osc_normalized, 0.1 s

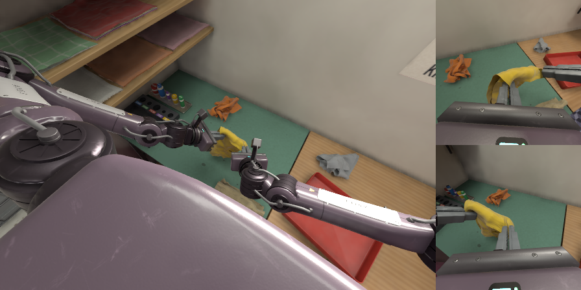R 425 137 265, 68 42 -60, 53 -85 0, 3. L 424 247 265, 71 -35 -61, -44 -90 0, 3. Base. Head 35 59. Camera 108 42 834, 42 29 -86, 57 -82 0

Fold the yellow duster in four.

[0.053, 0.004, -0.041, -0.011, 0.018, -0.002, 0.94, 0.054, 0.001, -0.040, 0.005, 0.022, -0.002, 0.93, 0.000, 0.000, 0.000, 0.000, 0.000]
